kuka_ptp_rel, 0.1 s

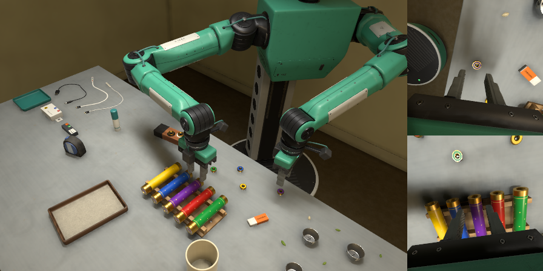R joints 62 73 -61 103 -98 94 -101, 534 -478 83, 0 -1 -100, 78 62 -1, 40. L joints 101 -17 -116 61 -66 71 -64, 576 -213 70, 0 0 -100, 71 -71 0, 36. Torso joints 570. Camera 1181 -557 793, -75 11 -65, 14 99 1

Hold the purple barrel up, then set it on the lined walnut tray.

; hold
